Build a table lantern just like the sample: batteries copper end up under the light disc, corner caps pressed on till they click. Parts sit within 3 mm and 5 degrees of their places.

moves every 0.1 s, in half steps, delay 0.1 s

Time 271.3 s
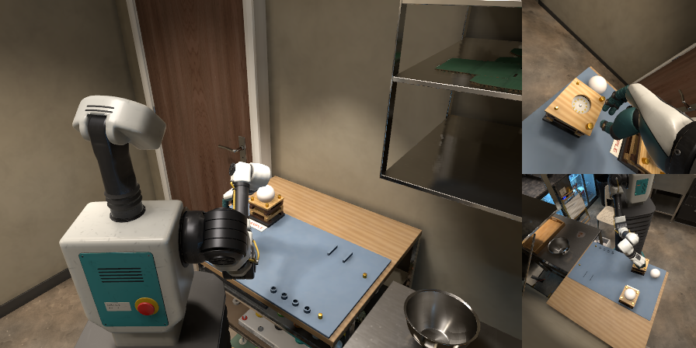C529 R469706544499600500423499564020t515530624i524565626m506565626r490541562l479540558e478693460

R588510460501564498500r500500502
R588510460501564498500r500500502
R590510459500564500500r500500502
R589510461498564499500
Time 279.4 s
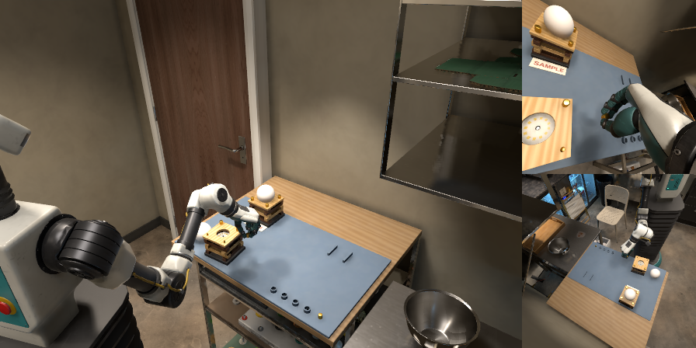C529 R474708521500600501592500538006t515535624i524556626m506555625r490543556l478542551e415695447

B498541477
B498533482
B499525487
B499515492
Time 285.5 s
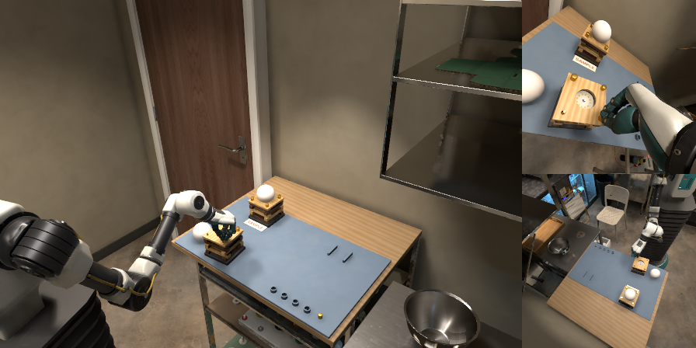C529 R456712524501600500582499558000t515541624i524550626m506551626r490540566l479539559e398696448

R496516498499500502500i497490496r500500497l501500497
R496520500i497489496r500500497
R497498501500500500500i496488496m498490495r500500497l500500498
Rt501518492r500500497l500500498
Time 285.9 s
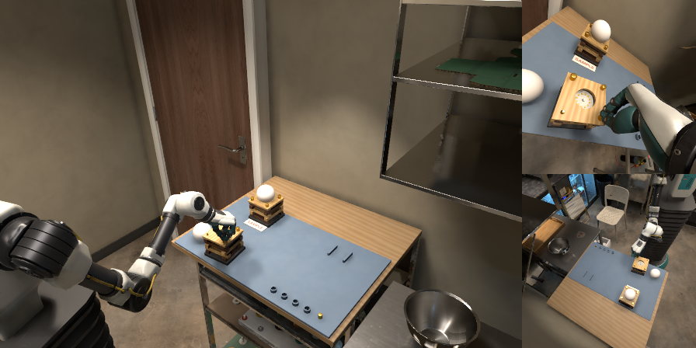C529 R456712523501600501582499558000t516543624i525550626m507550625r490540562l479540556e398697447

Rr500500497l500501498
Rl500501498
R496500498r500501498l500501498
Rr500501498l500501498
R496500500499500502500
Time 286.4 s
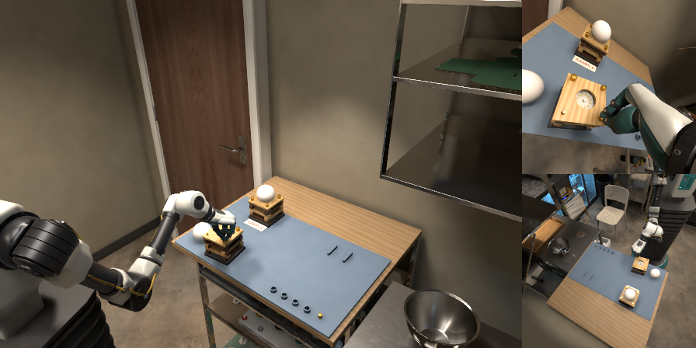C529 R456712524501600501582499558000t514543624i523548625m506548625r490540558l478541552e398697447

R494496499r500501499l500501499
R496490498
R500470496t503517493m500493495r500502499
R511454485500502500500t502514495i498493497m500494496
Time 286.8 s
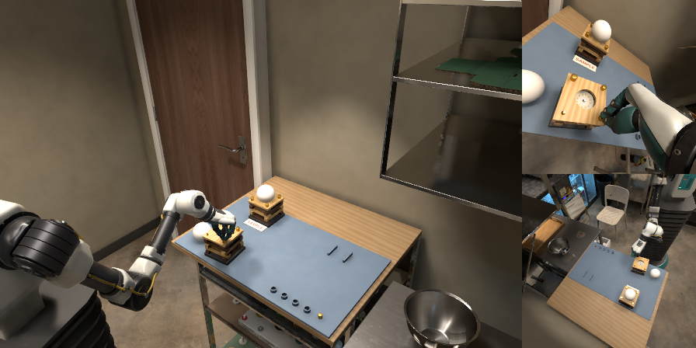C529 R456710524500600500582500558000t514543623i523547625m506548625r490542557l478542551e398696448

R538462464500514500500t502506497i499500499m500500498r500500502l500499501
R566486440500528500500t501494500i501510501m500509500r500499504l501498505
R590508420498536499500t500487501i501517501m500515501r500499506l500499505
R600518413498538499500t500486501i501514501m500514501r500499504l500499504
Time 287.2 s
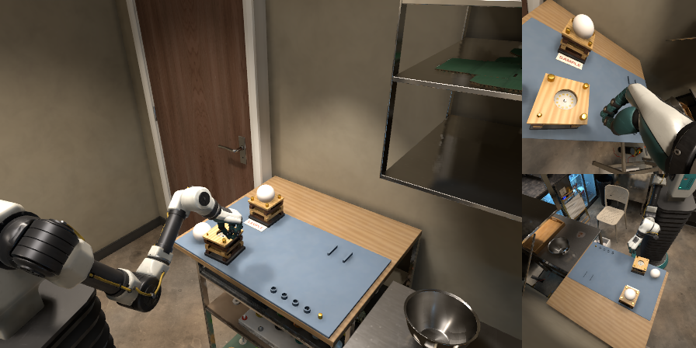C529 R465706516500600500588500548000t515540623i524552626m507554624r490541559l478540554e404696445

R604520408498538499500i500511500m499509501
R602520407500540500500t500496500r499500502l500500502
R600520408500540500500
R601520409500540500500r500500502
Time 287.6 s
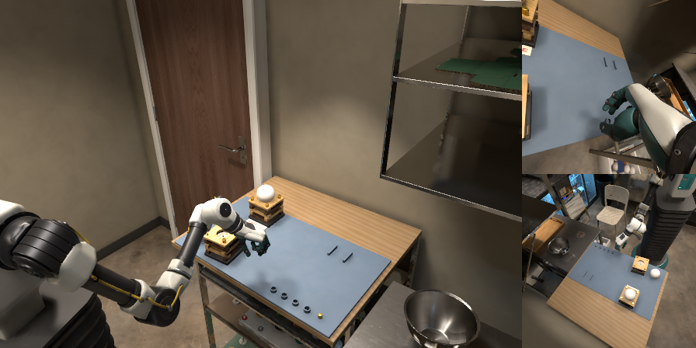C529 R488712496499600500598501520022t515528624i524565626m506565625r490541563l478540558e423694428

R601520409498538499500r500500502l501500501
R601520409498538499500
R601520409501538498500r500500502
R603520410501540498500r500499501l500499501
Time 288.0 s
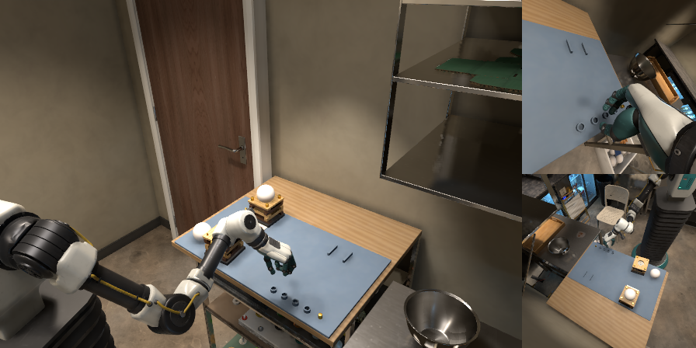C529 R508717478499600499600501494023t515528624i524566626m506565625r490541565l479540559e435687418

R601520409500540500500
R598522412498538499500
R583532425499532497500
R561544442499524497500
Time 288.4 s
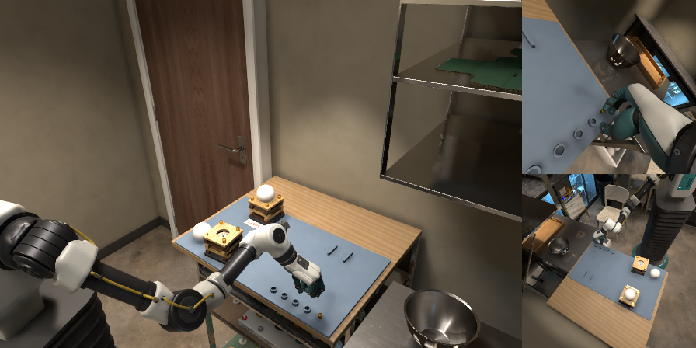C529 R528722461499600499595501469023t515528624i524566626m506565625r490540566l478539559e442680416

R532552468
R509548489
R496532500500500500500
hold
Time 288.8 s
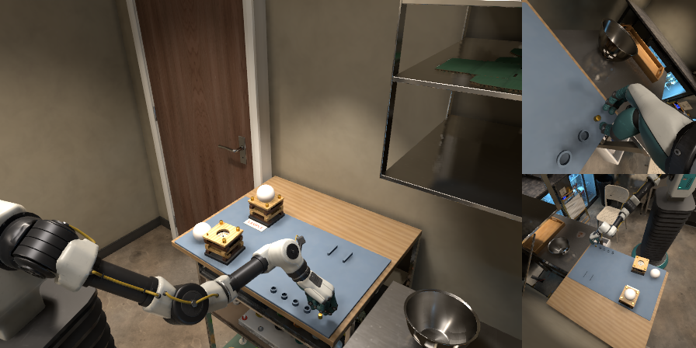C529 R532731457499600499593501464023t515528624i524566626m506565625r490540566l478539559e442680419

hold
R496498500
R497508501499500497500
R498518504500500496500
R498526504
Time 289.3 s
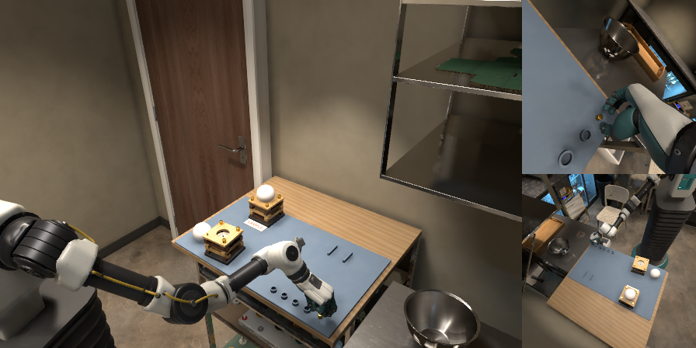C529 R532732457499600499593500464023t515528624i524566626m506565625r490540566l478539559e442680420

R499526502t500505500i500494500m500495500
R497520501
R497510501t500505500i500494500m500495500
Rt500504500i500494500m500495500
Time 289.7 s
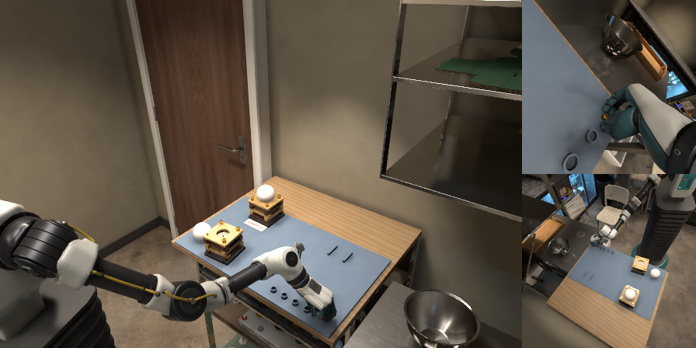C529 R533738458501600499593499464016t515531624i524561626m506562626r490540566l478539559e440681423

Rt501505500i500494500m500495500
Rt501505500i500493500m500494500
Rt500507500i500494500m500494500
Rt501505499i499497499m500499499
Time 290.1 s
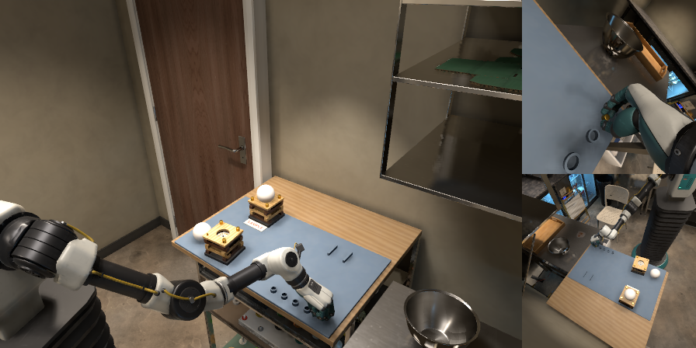C529 R533738458501600500593499464008t514533625i524555626m506556626r490540566l478539559e440681423

Rt501509497i498497498m500498498r500501498l501500499
Rt502512496i498497498m500497497r500500497l501501497
R494488499i500499498
R490464502r500500497l501500497
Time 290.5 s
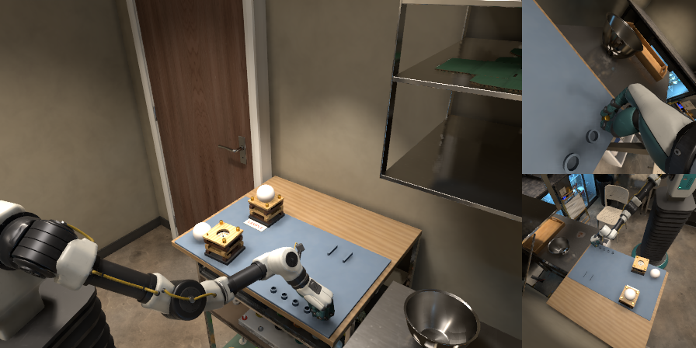C529 R533738458501600500593499464006t514532625i523552626m506555625r490540564l479539558e440681424

R478446514501494498500t501510497r500500497l500500498
R458444532500480500500t500508497i499496498l500500498
R432452551500464500500r500500497l500500498
R410458570500454500500t500508497m499495498l500501498
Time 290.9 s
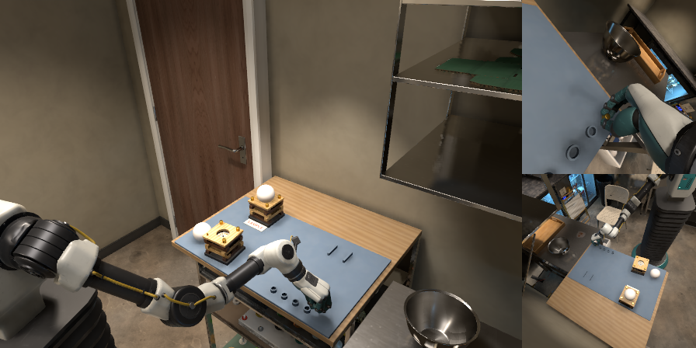C529 R528730462501600500596499472005t515535624i524554625m506557625r490540561l479540555e439683416

R396462581499448502500r500501497l500501498
R392464586499446502500l500501498
R393464588499444502500r500501498l500501498
R393466588501444503500
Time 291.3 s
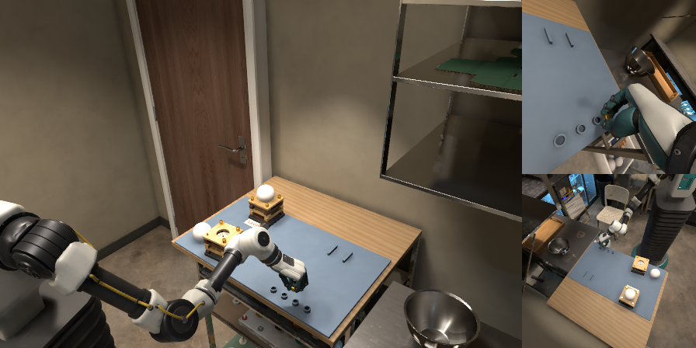C529 R511723476501600500600499501005t515535624i524554625m506556625r490541558l478541552e435688413

R394466587501446503500
R394464587502446501500t500508498r500501499
R394464587500446500500
R394464587500444500500
